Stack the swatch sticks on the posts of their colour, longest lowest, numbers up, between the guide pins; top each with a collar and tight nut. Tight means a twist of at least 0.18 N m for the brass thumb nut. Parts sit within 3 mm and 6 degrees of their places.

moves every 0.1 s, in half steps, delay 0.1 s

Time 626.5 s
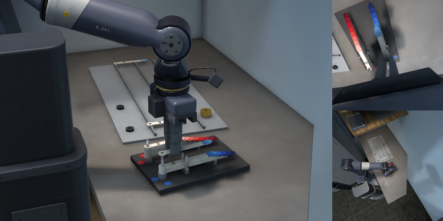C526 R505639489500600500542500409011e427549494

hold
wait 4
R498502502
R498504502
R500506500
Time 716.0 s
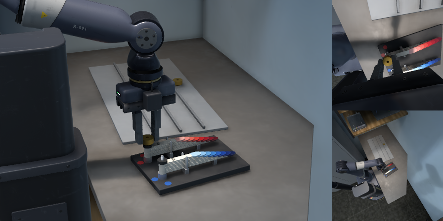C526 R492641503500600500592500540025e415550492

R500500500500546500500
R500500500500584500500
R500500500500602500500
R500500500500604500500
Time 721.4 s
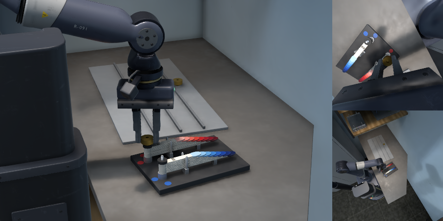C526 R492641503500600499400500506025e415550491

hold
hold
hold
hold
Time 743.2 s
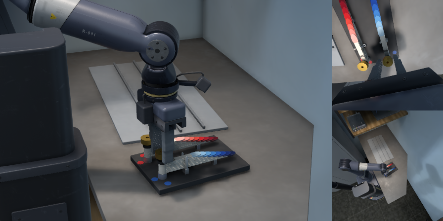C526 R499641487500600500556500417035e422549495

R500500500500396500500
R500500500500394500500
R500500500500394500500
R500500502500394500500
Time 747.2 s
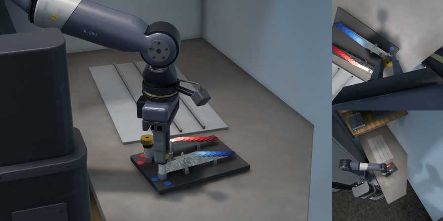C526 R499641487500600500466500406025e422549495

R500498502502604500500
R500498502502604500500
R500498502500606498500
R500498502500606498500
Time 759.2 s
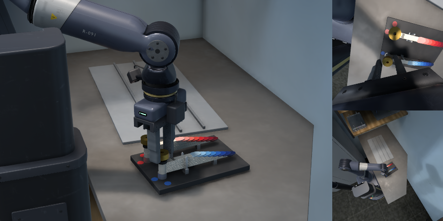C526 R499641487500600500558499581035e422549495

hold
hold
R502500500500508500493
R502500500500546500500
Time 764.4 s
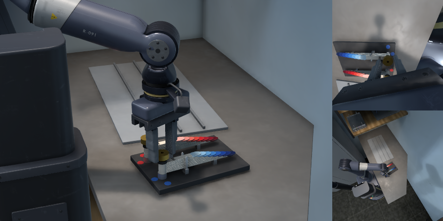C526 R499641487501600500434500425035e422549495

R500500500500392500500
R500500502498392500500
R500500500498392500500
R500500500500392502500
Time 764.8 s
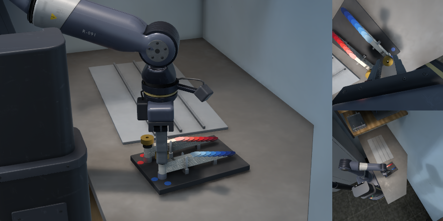C526 R499641487501600500510500400035e422549495

R500498500500394502500
R500498502500392500500
R500500502500392500500
R500500500500392500500
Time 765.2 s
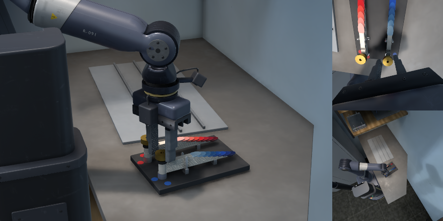C526 R499641487500600500579500439035e422549495

R502500500500392500500
R500500500500392500500
R500500500498394500500
R500500500498392500500
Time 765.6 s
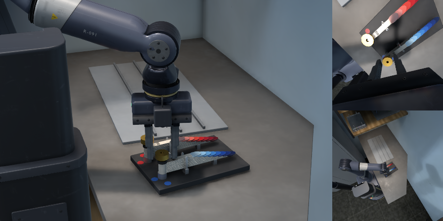C526 R499641487500600500599500515035e422549495

R500500502500394500500
R500500502500414500500
R500500500500440500500
R500500500500466500500
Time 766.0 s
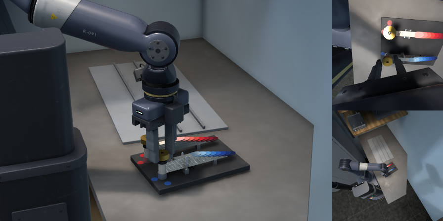C526 R499641487500600500566500575035e422549495

hold
hold
R500498502500502500465
hold
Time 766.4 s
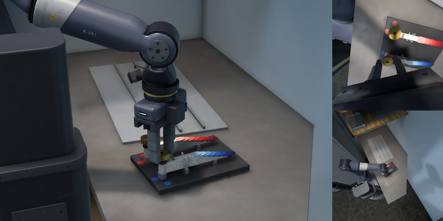C526 R499641487500600500559500581035e422549495

R500500500500500500500
hold
R502500500500506500500
R502500500500544500500
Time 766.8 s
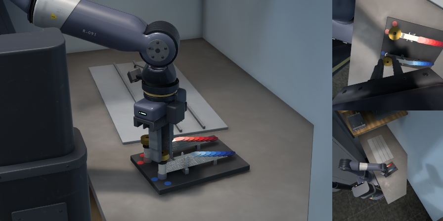C526 R499641487500600500559500580025e422549495

R502500500500584500500
R502500500500604500500
R502500500500606500500
R500500500500608500500
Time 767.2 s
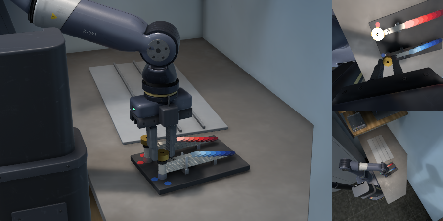C526 R499641487500600500595500532025e422549495

R500500500500606498500
R500500500500606498500
R500500500500606500500
R500500500500606500500
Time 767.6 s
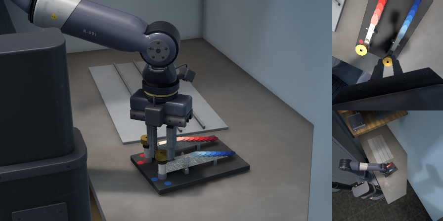C526 R499641487500600500589500454025e422549495

R500500500500606500500
R500500500500606500500
R500500500500606500500
R500500502500604500500
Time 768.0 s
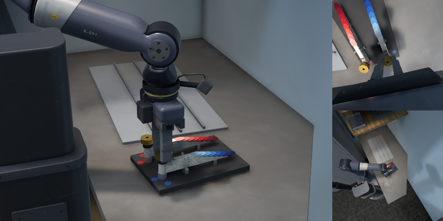C526 R499641487500600500529500404025e422549495

R500500502500602500500
R500500502500586500500
R500500502500564500500
R500500502500550500500
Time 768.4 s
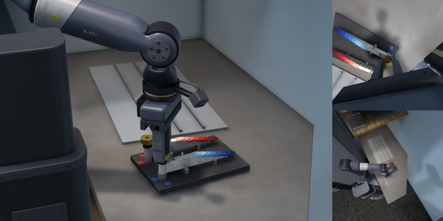C526 R499641487500600500462500408025e422549495

R500500502500544500500
R500500502500542500500
R500500502500542500500
R500500502500542500500
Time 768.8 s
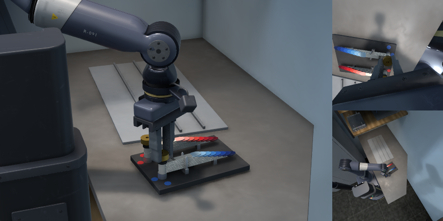C526 R499641487500600500434500425025e422549495

R500500502500542500500
R500500502500542500500
R500500502500542500500
R500500502500532500500
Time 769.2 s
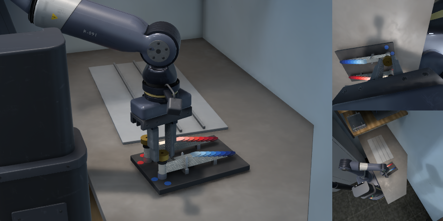C526 R499641487500600500414500449025e422549495

R500500502500520500500
R500500502500516500500
R500500502500514500500
R500500502500498500500
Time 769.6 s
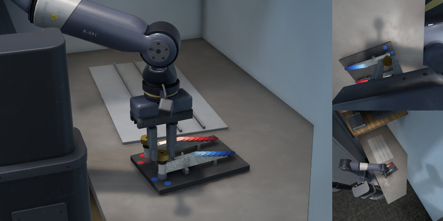C526 R499641487500600500407500464025e422549495

hold
hold
hold
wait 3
R500500502500512500500
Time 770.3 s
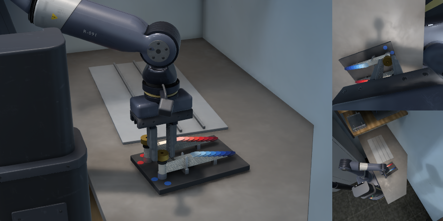C526 R499641487500600500407500462025e422549495

R500500502500522500500
R500500502500528500500
R500500502500528500500
R500500500500524500500
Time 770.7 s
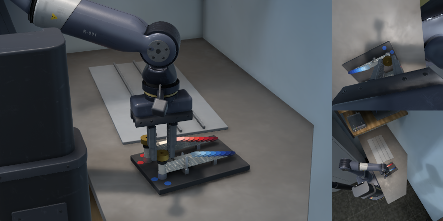C526 R499641487500600500403500476025e422549495

R500500500500518500500
R500500500500510500500
hold
hold
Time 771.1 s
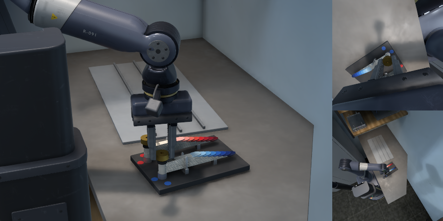C526 R499641487500600500401500486025e422549495

hold
R500500502500502500513
hold
hold
hold
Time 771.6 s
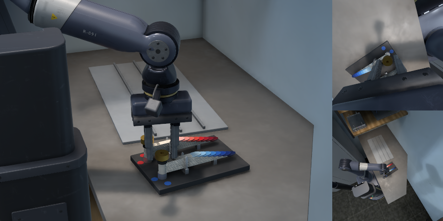C526 R499641487500600500401500487038e422549495

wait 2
R500488500
R500476500
R500466508
R500462520500500500482
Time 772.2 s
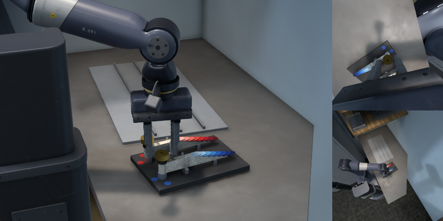C526 R499639487500600500401500487038e421549495

R499470543502500500500
R498484565506498501500
R497492587510496502500
R496498600510496502500
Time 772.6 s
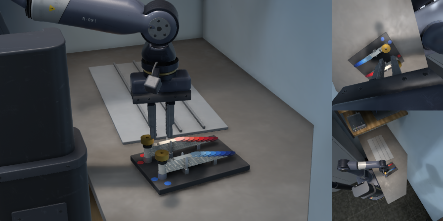C526 R499633495500600502401500486020e418550494

R495502607512496503500
R495504607514496503500
R497506606516496503500
R497508608516496503500
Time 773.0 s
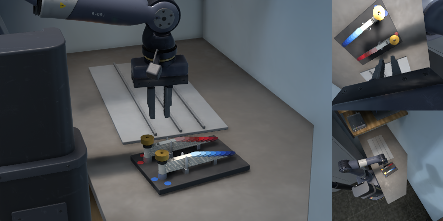C526 R498633517498600510401499483020e422549492

R495510607516496503500
R495512607518496504500
R495514605518496504500
R495516607516496503500
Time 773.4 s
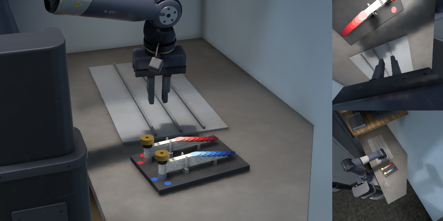C526 R498634540495598520402499480020e430549493

R497516606516496501500
R497518606516494501500
R496518603514496503500
R496518603514496503500
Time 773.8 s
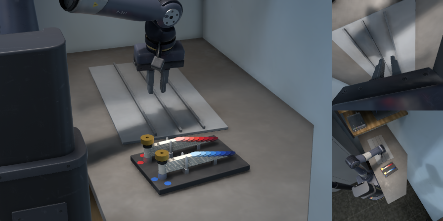C526 R497638563492595530403500476020e439549500

R496518603514496503500
R497518598510498502500
R498518585506500499500
R499518571504500499500
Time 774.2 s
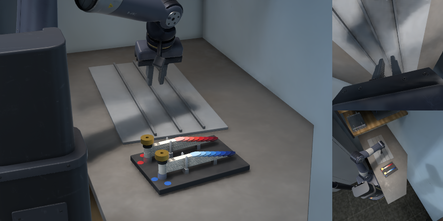C526 R496642585489592537403499474020e448552511

R500518555
R500518539
R500516520502500500500
R500512508
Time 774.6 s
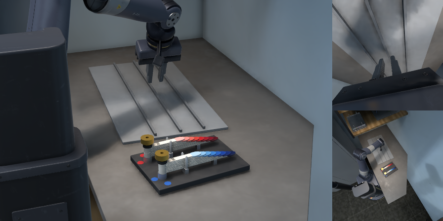C526 R496646598490592538403500474020e452555519

hold
R500502500
hold
hold
R496508499500500500497
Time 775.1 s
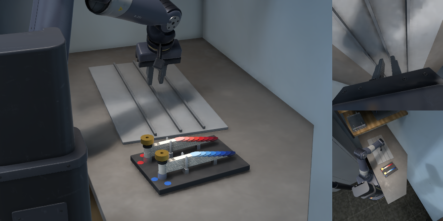C526 R496648599489591539403500474020e453555520

R495518497
R495522497
R498520500
R500514500
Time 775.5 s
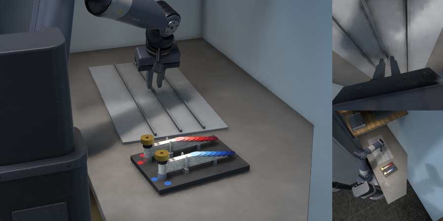C526 R495651599489591539403500474017e453556521

R498510500
hold
hold
R500498498500500500483
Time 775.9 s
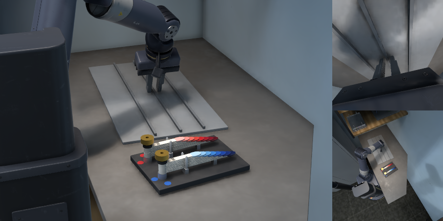C526 R495653599489591539404500474017e454556521

hold
hold
R500500500
hold
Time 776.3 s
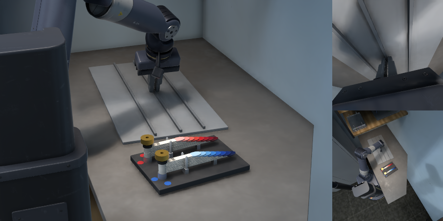C526 R495653599489591539404500474006e454556521

hold
R505500507
R509500516
R516500530
R524500540
R531500554
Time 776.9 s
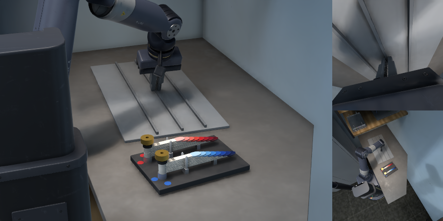C526 R497653601489592539404499474006e456557524

R537500565
R539500572
R541500575
R541500575
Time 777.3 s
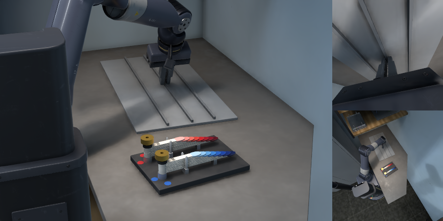C526 R504653613489592538403499474006e462563533

R541500573
R540500570
R538500568
R535500563
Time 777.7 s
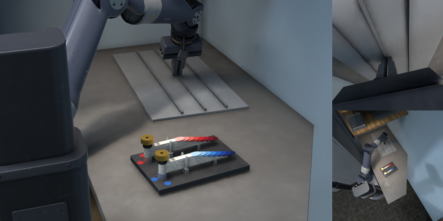C526 R513653629489592538404499473006e469574544

R532500558
R528500551
R523500544
R519500537
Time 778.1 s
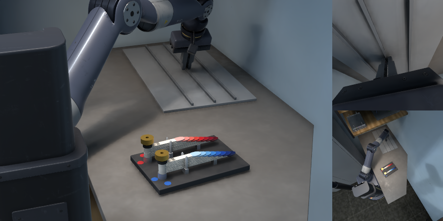C526 R520653640489592538404499473006e475586553

R514500530
R510500521
R507500514
hold
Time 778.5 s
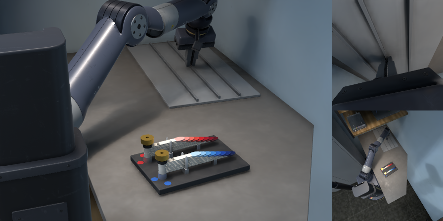C526 R523653646489592538404499473006e478594557

hold
hold
R500498500500500500500
hold
hold
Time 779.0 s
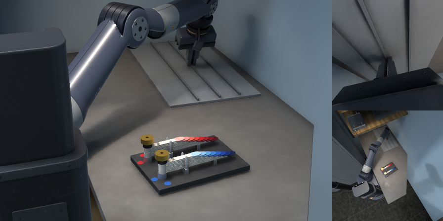C526 R524653647489592538404499473006e478595558

hold
R498498500500500500511
hold
hold
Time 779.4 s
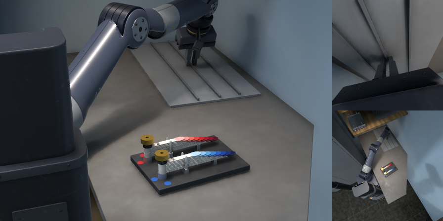C526 R524653647488592538404499473015e478595558

hold
R500494498
R500486498502500498500
R500474498502500498540
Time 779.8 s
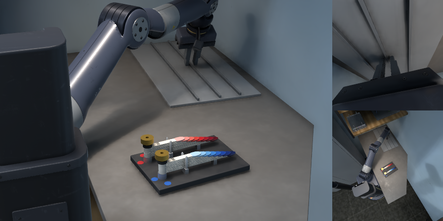C526 R524653647489592538404499473017e478595558

R498460491500500500540
R495456478500500500539
R490458453
R486466431498500500500
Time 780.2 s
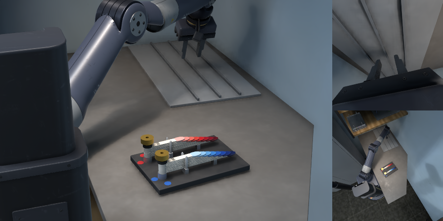C526 R523645644489591539404500473043e477591556

R482472412492500498500
R481478402487500495500
R482480398483500494500
R480482397480500496500
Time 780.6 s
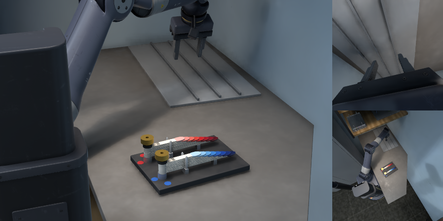C526 R519639625491594533404501474060e471574543

R482482398479500495500
R482482398479500495500
R482482398479500495500
R482482398479500493500
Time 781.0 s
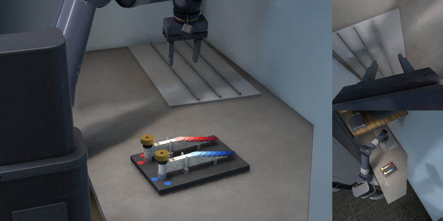C526 R515636603495598519404500474060e463563531

R483482402481500494500
R483482408482500496500
R485484421484500497500
R488488434486500497500
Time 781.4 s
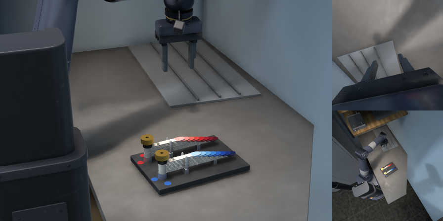C526 R511632582499600507404500474060e455556520

R491490447490500498500
R493492459494500499500
R495494474496500499500
R497496487
